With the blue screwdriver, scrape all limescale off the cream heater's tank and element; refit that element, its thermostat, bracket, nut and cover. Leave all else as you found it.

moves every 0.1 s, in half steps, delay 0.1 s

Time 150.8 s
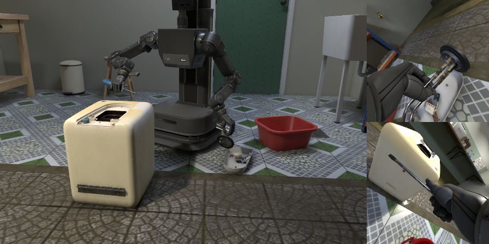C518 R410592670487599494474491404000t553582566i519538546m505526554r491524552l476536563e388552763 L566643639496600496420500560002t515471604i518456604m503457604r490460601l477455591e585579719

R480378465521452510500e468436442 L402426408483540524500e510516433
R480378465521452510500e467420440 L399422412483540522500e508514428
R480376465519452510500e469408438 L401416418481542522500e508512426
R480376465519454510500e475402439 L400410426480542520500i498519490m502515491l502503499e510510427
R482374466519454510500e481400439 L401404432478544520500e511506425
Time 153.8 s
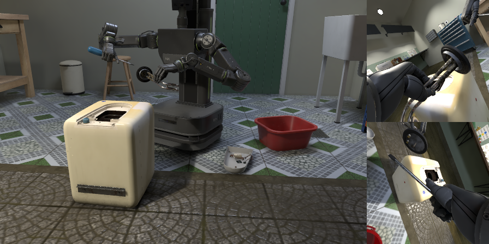C518 R402549658473596507531516406000t553582566i519538546m505526554r491524552l476536563e379523742 L470562617444582488571555545002t513471604i517456604m503457604r490460602l477455592e580567641

L430508550484550496500
L427512554484550496500
L427516556486550496500
L429518560486552496500
L430520562486552498500
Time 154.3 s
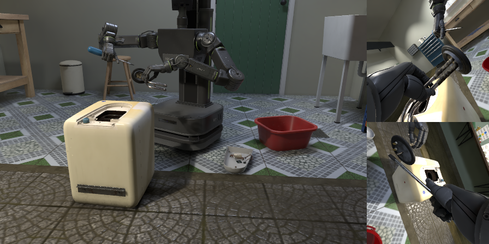C518 R402549658473596507531516406000t553582566i519538546m505526554r491524552l476536563e379523742 L456564626445584496583555513002t513471604i517456604m503457605r490459602l477454592e569564633

L432520567486552498500
L432520569486552500500
L436520567488548501500t500458473i499517492r500502499l501504498
L454514549492536501500
L474506529
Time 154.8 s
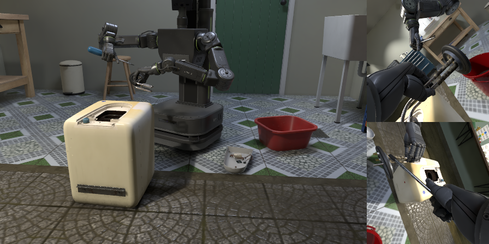C518 R402549658473596507531516406000t553582566i519538546m505526554r491524552l476536563e379523742 L442568639447585506582553479002t513471604i517456604m503457605r489459602l477454592e556563628

L490500513
hold
hold
hold
B500500501
B495501508
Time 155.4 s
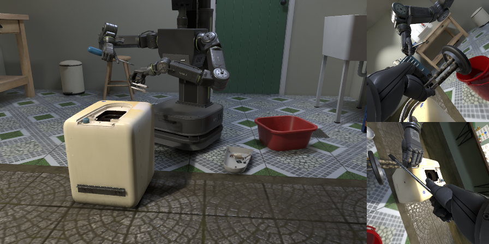C518 R402549658473596507531516406000t553582566i519538546m505526554r491524552l476536563e379523742 L439570643448585509580553471002t512471604i517456605m503457605r489460602l476454592e552563628

B486502520
B476502536
B467502549
B459503560
B454503568
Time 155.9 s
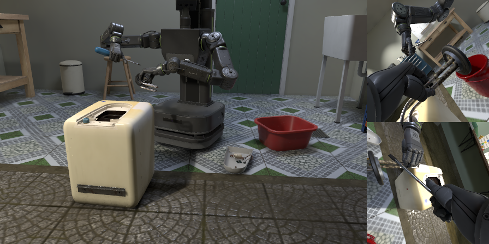C518 R414549655473596505540515410000t553582566i519538546m505526554r491524552l476536563e384523737 L453570644447585505582553478002t512471604i517456605m503457605r489460602l476454592e567563639

B451503574
B450502575
B451502573
B455503567
B460503559
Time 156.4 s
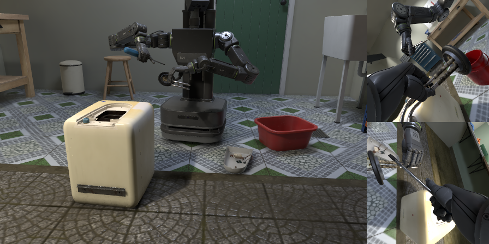C518 R452549655472596497562516423000t553582566i519538546m505526554r491524552l476536563e401523726 L492569654447584491585553500002t512471604i517456605m503457605r489460602l476454592e603563679

B468503548
B477502535
B487501520
hold
Li499516492m501518488r500501500
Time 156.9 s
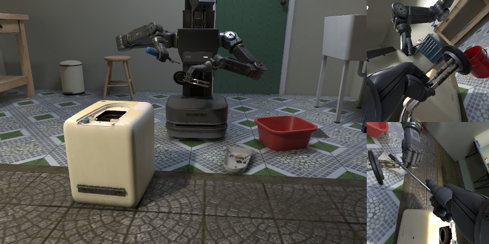C518 R474549659473596493573516434000t553582566i519538546m505526554r491524552l476536563e412523721 L513569664450584482584553514002t512471604i517456605m503457605r489460602l476454592e619563707

hold
hold
hold
hold
L502496502500500500500
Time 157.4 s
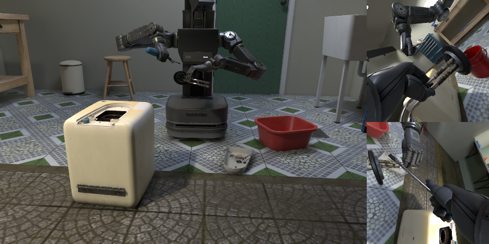C518 R474549659473596493573515434000t553582566i519538546m505526554r491524552l476536563e412523721 L513570664450585482584553514002t512471604i517456604m504457605r489460602l476454592e619563707

R500504502 L502500502r501502499
R500514502e500516498 L502512502e500514500
R502528502e500532498 L500526502e500530500
R502544500e502546498 L500542500e500546500
R502556500e500556498 L500556500e500554500
R500564500e500560500 L502562500e500560502
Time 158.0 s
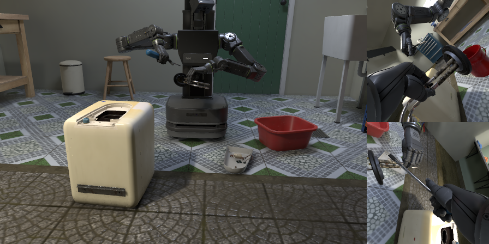C518 R474553659473596493573516434000t553582566i519538546m505526554r491524552l476536563e412526722 L513573664450585482584553514002t512471604i517456604m504457605r489460602l476454592e619566707

R500564502e500562500 L502564502e500562502
R500560502e500562500 L502560502e500562502
R502558502e500560500 L500558502e500560500
R502558502e500560498 L500556502e500558500
R502554502e500558498 L500554502e500556498
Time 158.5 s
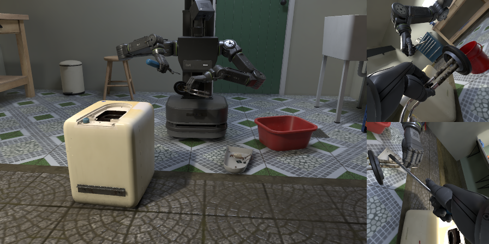C518 R474565659473596493573515434000t553582566i519538546m505526554r491524552l476536563e412538722 L513586664450585482584553514002t512471604i517456604m504457605r489460602l476454592e619578707

R500554500e500558498 L502554500e500558498
R500558500e500560498 L502556500e500560500
R500556500e500560498 L502554500e500560500
R500558502e500560500 L500556502i499515493m501518487l502504499e500560500
R500556502e500560498 L500556502e500560500
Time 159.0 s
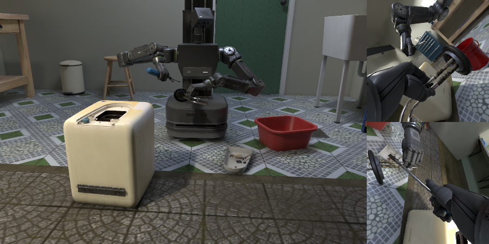C518 R474576659473596493573516434000t553582566i519538546m505526554r491524552l476536563e412549722 L513597664450585482584553514002t512471604i517456604m504457605r489460602l476454592e619589707

R502556502e500560498 L500556502e500558500
R502556500e500558498 L502554500e500558500
R502556500e500558498 L502554500e500558500
R500552500e500556498 L502550500e500556498
R500540502e502552496 L500540502e500552496
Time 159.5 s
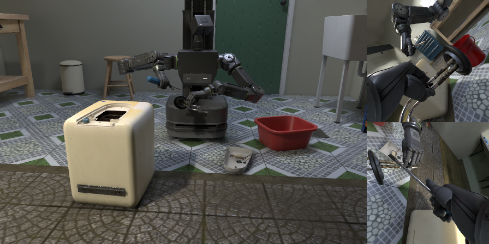C518 R474588659473596493573516434000t553582566i519538546m505526554r491524552l476536563e412561722 L513608664450585482584553514002t512471604i517456604m503457604r489460602l477454592e619601707

R500526502e502538496 L500526502e498538496
Le498522498
hold
hold
hold
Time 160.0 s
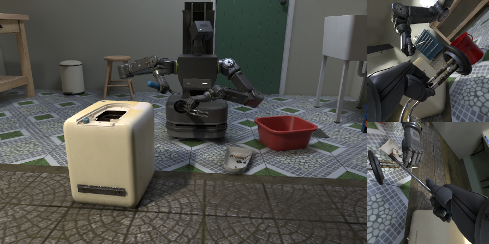C518 R473593659473596493573515434000t553582566i519538546m505526554r491524552l476536563e412567721 L513614664450585482584553514002t512471604i517456604m503457604r489460602l477454592e619607707

R513522530496498498500e485492522 L501542490
R522546553494494497500e478486536 L502588480
R523582545494494497500e480500536 L503626470
R516608516496496498500 L504642466
R506626481 L502646466
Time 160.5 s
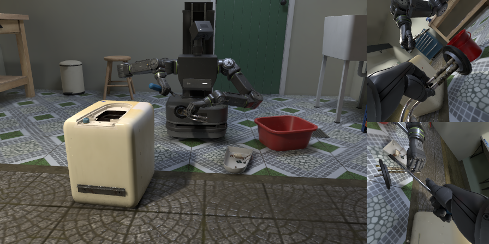C518 R476599664474596490575513435000t553582566i519538546m505526554r491524552l476536563e410566725 L513624662450585482584553514002t512471604i517456605m503457604r489460602l477454592e618611709

R501632460 L502648466t502459473m501519486l502505498
R498632447500500500500 L502648466502498500500
R495632441 L504648466
R493632439500502502500 L504648466
R491632437502502502500 L504640468
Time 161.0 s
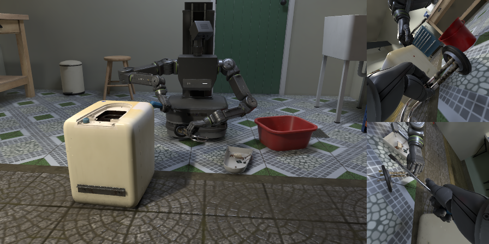C518 R476624657475596491575513435000t553582566i519538546m505526554r491524552l476536563e412575723 L514653655450585483584553514002t513471604i517456604m504457604r490460602l477454592e609620713

R491632439502502504500 L501602478
R491626441502502504500
R493592457 L500522496
R495554475
L500498500
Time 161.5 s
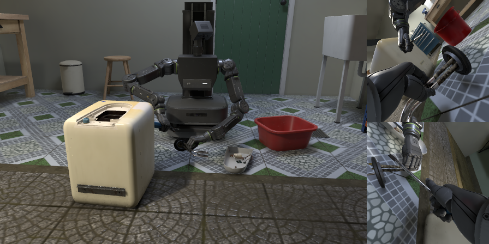C518 R475648646473596493574516435000t553582566i519538546m505526554r491524552l476536563e419585716 L514672651450585483584552515002t513471604i517456604m504457604r490460602l477454592e598627716

hold
hold
hold
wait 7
R500514500 L500518502504498502500
R500532500 L498538502508496503500
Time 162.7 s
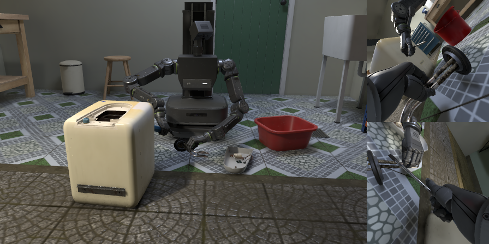C518 R474651645473596492574516434000t553582566i519538546m505526554r491524552l476536563e420587716 L514672651450585482584552515002t513471604i517456604m504457604r490460602l477454592e598627716

R500546500 L498548502
R500550500 L498544502504496500500
R500536502 L500532502
L500526504498498498500
L500520502494498497500m501519485r500501500l501504499
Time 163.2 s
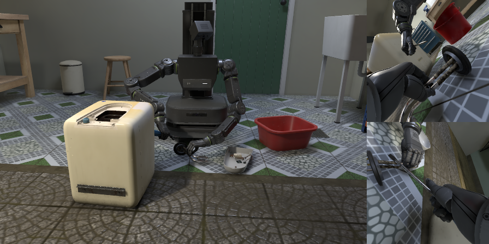C518 R474659644473596493574516434000t553582566i519538546m505526554r491524552l476536563e422590715 L514680651450585484583553518002t513471604i517456604m504457604r490460602l477454592e593629717

L500518502494500497500
L500514502
hold
Lt501460474i499518491r500502499l503505498
hold
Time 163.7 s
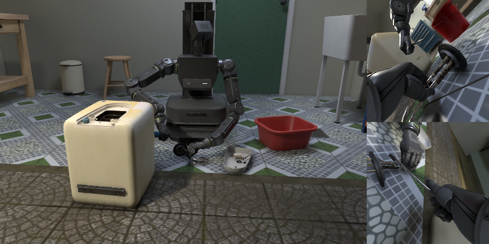C518 R474660645473596492574516434000t553582566i519538546m505526554r491524552l476536563e422591716 L513683651451585482584552517001t513470604i517454605m504458604r489460603l475455592e591629718

R502498500
hold
hold
R500498500 L500506502
L500510502
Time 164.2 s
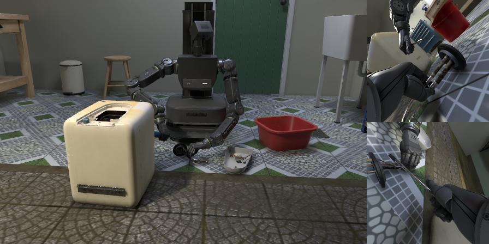C518 R475660645473596492574516434000t553582566i519538546m505526554r491524552l476536563e422591716 L513683651451585482583552517001t513470604i517455605m504458603r489461602l476456591e591629718

L502514502i499518492l504504498
L502516500
hold
Lt500462475i499521490m501518487l504504498
Lt500462476i499523489r501503499
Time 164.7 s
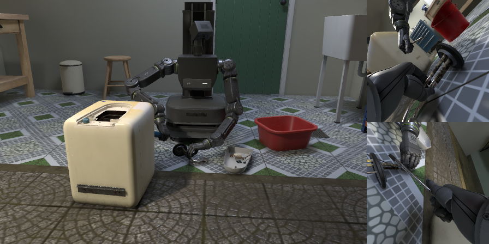C518 R474660645473596492574516434000t553582566i519538546m505526554r491524552l476536563e422591716 L513684651450585482584552517001t513468603i517452605m504458603r489460603l476456591e589629718

hold
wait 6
R513528495509504489500
R523560491521506478500 Lt499463477r501502499l505504498
R534586486528510467500
R538596486532510463500
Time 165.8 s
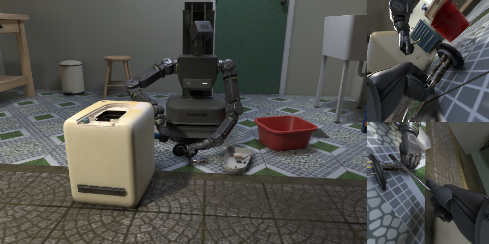C518 R476663644477597496574515434000t553582566i519538546m505526554r491524552l476536563e424592714 L513684650451585482584552517000t513468603i517452606m504458603r489460603l476456591e589629718

R538598484530512463500 Lr501504498l503503498
R536600486528512467500
R525594493521508476500
R514586500
R506570505 Lr501504498l502502499
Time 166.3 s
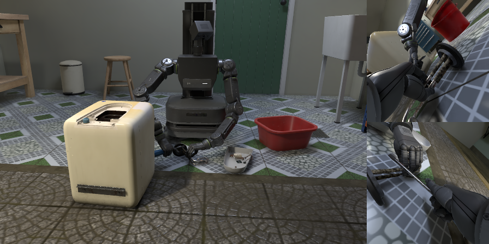C518 R483682642500598518572513432000t553582566i519538546m505526554r491524552l476536563e439604709 L513684650451585482584552517000t513468603i517452606m504458603r489460603l477455591e589629718

R502554504500502498500
R500534502
hold
hold
hold
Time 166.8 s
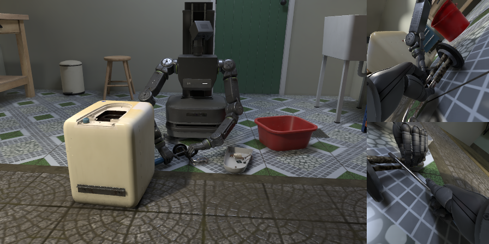C518 R484692643504598521572512431000t553582565i519538546m505525553r491524552l476536563e446610709 L513684650451585482584552517000t513468603i517452606m504458603r490460603l477455591e589629718

hold
R498502516498484504500
R497502528498470502500
R496502532500464502500
R497504524500472502500
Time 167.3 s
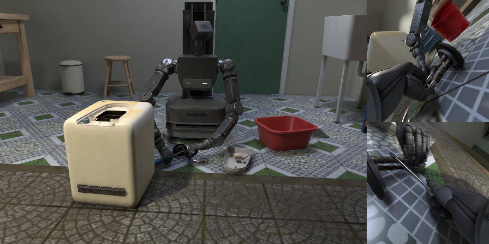C518 R484692644504598521575511435000t553583564i519538546m505526553r491524552l476536563e446610710 L513684650451585482584552517000t513468603i517452606m504458603r490460603l477455591e590629718

R502506502498494504500e505494494
R505506478495518506500
R507506460493536507500 L502510504498500500500
R507506455493544509500 L502510504t499464478i498524488m501518488r501505497l501502499
R506504468495530507500
